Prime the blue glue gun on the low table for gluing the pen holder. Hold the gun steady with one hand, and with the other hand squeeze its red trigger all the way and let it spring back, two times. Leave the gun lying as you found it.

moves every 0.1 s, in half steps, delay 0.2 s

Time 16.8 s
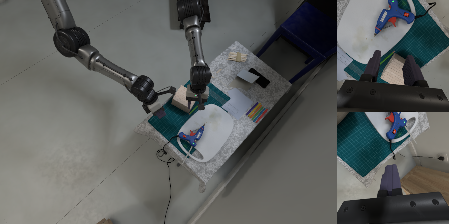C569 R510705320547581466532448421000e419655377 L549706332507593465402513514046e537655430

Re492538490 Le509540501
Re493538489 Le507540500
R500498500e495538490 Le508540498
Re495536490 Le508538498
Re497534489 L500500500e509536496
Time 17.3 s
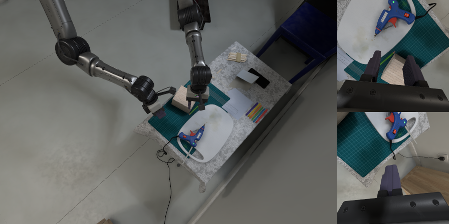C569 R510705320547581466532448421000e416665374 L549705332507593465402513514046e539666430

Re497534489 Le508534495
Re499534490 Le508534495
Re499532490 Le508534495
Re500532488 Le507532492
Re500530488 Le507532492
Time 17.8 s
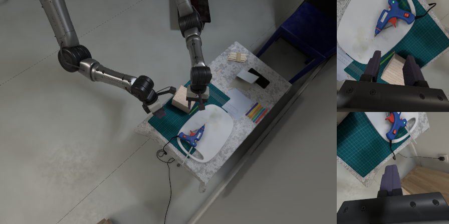C569 R510705320547581466532448421000e415674372 L549705332507593464402513514046e541675429

Re502532489 Le507532492
Re502530489 Le505532491
Re503530488 Le505530491
Re503528488 Le506530490
Re503530488 Le506530490
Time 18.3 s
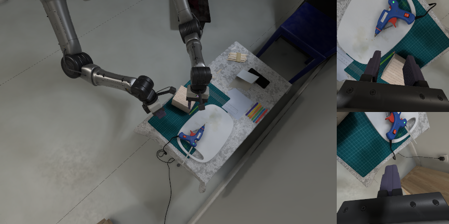C569 R510705320547581466532448421000e415682369 L549705332507593465402513514046e543684428

Re504530489 Le506530490
Re504530489 Le506530490
Re504528489 Le506528487
Re504528489 Le506528487
Re506526487 Le506528487
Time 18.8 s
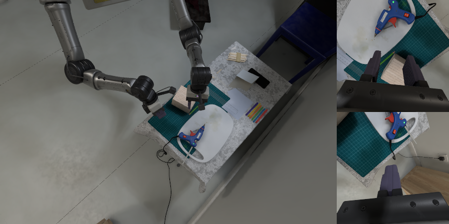C569 R510705320547581466532448421000e416690366 L549705332507593465402513514046e544692425

R500502500e507528488 Le506528487
Re507528488 Le506526487
Re507526488 L500502500e504526486
Re507524488 Le504526486
Re509524489 Le504524486
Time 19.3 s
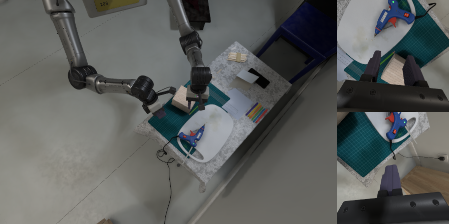C569 R510705320547581466532448421000e417697363 L549705332507593465402513514046e546699422

Re508520491 Le503520488
Re507518492 Le502516489
Re507514492 Le503514490
R500502500e505514491 Le502514492
Re504512493 Le502512492
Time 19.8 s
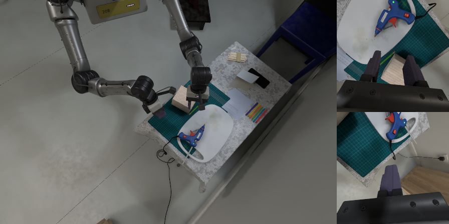C569 R510705320547581466532448421000e419703360 L549705332507593465402513514046e547705419

Re505512496 Le501512494
Re505510496 Le501510494
Re503508495 L500502500e501510494
Le500506496
R500502500
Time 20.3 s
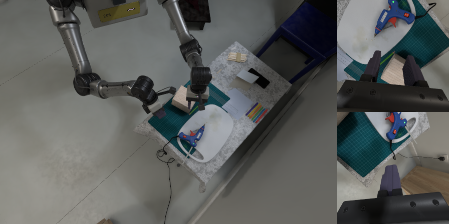C569 R510705320547581466532448421000e420706359 L549706332507593465402513514046e547708417

Re503504499 Le501504498
hold
hold
hold
hold
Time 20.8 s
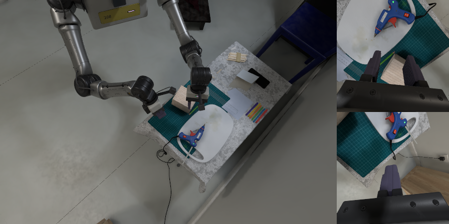C569 R510705320547581466532448421000e420708358 L549706332507593465402513514046e547709416

R519510500497492501500 L510510492502504501500
R540518499493482500500 L519520484504510500500
R562524498488474500500 L529528475506514501500
R574528498484470500500 L534534474509516501500
R575534499484468500500 L535538472509518501500
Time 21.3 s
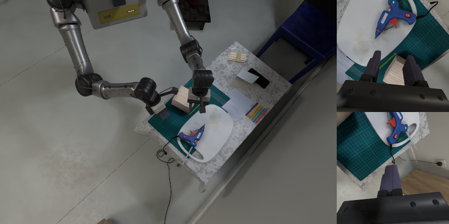C569 R515707319550580467539446426000e422707358 L551708330505594466402512518046e548708416

R574538501484466500500 L533542473509518501500
R572542501484466500500 L530544474509518501500
R570544500484466500500 L529546475509518501500
R568548499484466500500 L528548477507518500500
R566548500484468500500 L527548479507518500500
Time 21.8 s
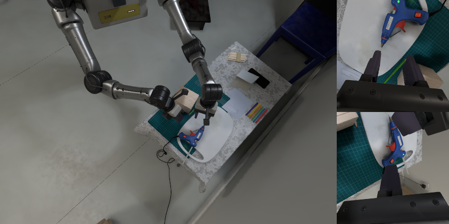C569 R534717320559576472558437448000e433704361 L560719323499597474407509535046e549702412

R558550500484470500500 L520546482507518500500
R548548501487472499500 L516542484507516500500
R537540501489478498500 L512536488504512500500
R526530499491484499500 L510528492504508500500
R514518499496490500500
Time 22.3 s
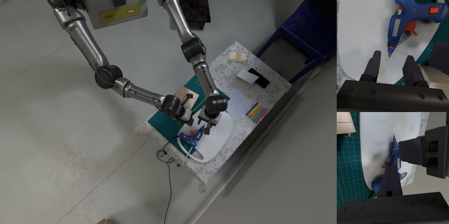C569 R549730320565573480568432474000e445699366 L566731318496598481413505549046e547693406

R506506501497496501500 L501504498
hold
hold
R498516499 L502514501
R500530500 L502528501
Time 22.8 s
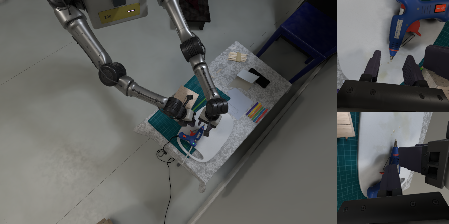C569 R552732320567572481569431481000e450697368 L567733318495598483414505551046e546690404

R499540502 L499540502
R499540502 L499542502
R499538502 L499538502
R500530500 L500530500
R501522498 L500522500498500499500
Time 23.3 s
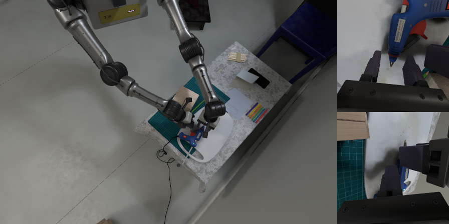C569 R552741320567572481570431480000e451699370 L567742318495598483414505551046e544691403

R501514498 L501514498
R500508500 L500508500
hold
hold
L500500500500500500460
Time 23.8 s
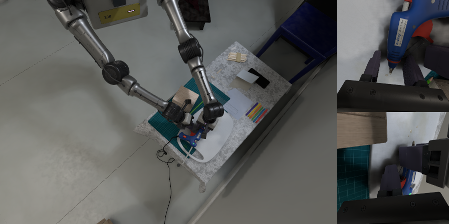C569 R552745320567572481569431480000e453699372 L567746318496598482414505551046e543691403

L502500501500500500460
L502500501500500500460
L500500500500500500460
hold
R500500500
hold
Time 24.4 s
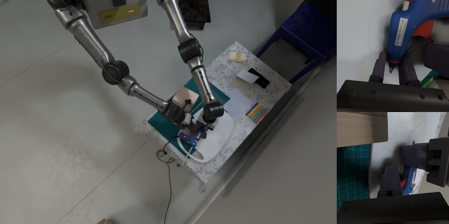C569 R552745320567572481569431480000e453699372 L567746318496598482414505551027e543692403

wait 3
R495500492
R490500482
R485500475
R484500472
R485500475
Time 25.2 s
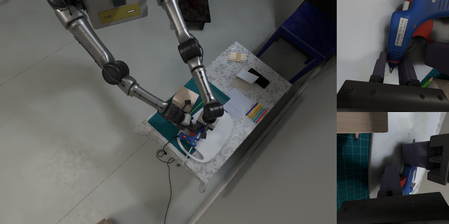C569 R551745318567572481569431480000e453698372 L567746318495598482414505551027e543691403

R487500478500502500500 L502502501501502498500
R490500485
hold
hold
hold
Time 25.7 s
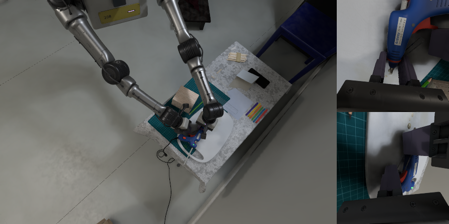C569 R549745314567572482569431480000e454696371 L566746317495598482414505551027e542691403

R501500503
R505500510
R511500521500500500500
R513502524
R514502523
R510500518
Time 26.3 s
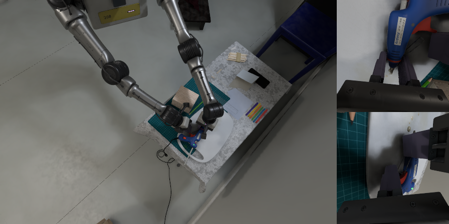C569 R550745316567572481569431480000e453698371 L567746317495598482414505551027e543691403

R507498511
R501500503
R495502492
R490500485
R486500477
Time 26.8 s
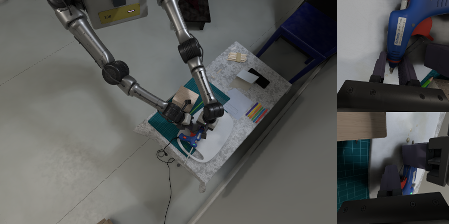C569 R552745319567572481569431480000e453699372 L567746318495598482414505551027e543691403

R485500475
R486500473
R487500478
R492500486
hold
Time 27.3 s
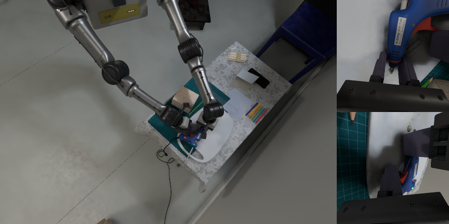C569 R549745314567572482569431480000e454697371 L567746318496598482414505551027e543691403

hold
hold
hold
R499500502
R505500510
R511500521
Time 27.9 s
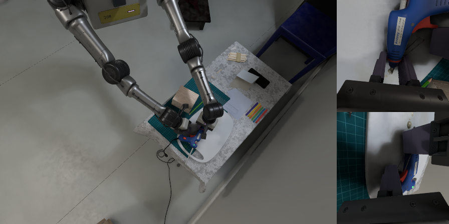C569 R549745313567572482569431480000e454696371 L567746317495598482414505550027e542691403

R513500524
R513500522
R510500515 L501500503501502498521
R506500509
R502502504 L500500500
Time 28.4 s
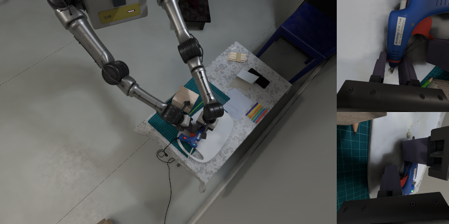C569 R551745318567572481569431480000e453699371 L567746318495598482414505551027e543691403

hold
hold
hold
R500498500
R499488502 L500490500
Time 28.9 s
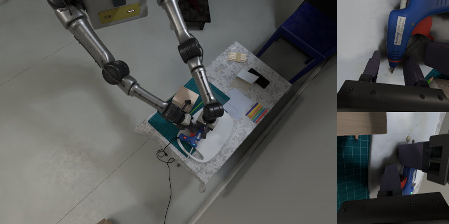C569 R552745319567572481569431480000e453699372 L567746318496598483415505552048e543691403

R499476502 L499476502
R496458502 L500458504
R494442506500500500540 L498444508500500500540
R485428510500500500540 L495426516500500500540
R477418519500500500540 L488418528499500502540
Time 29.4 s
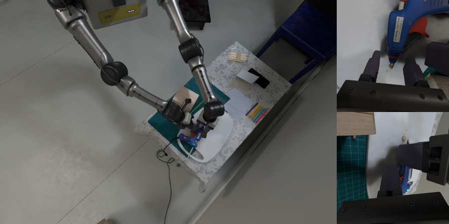C569 R551740319567572481569431480000e451700370 L567741318496598483415506552048e544693404

R463418527500500500540 L483420544499498502540
R455428536500500500540 L479428555502500501532
R450444540502500501540 L477442561
R450454540502500501540 L476454560502500501500
R456466534501500498540 L480468553e526522534
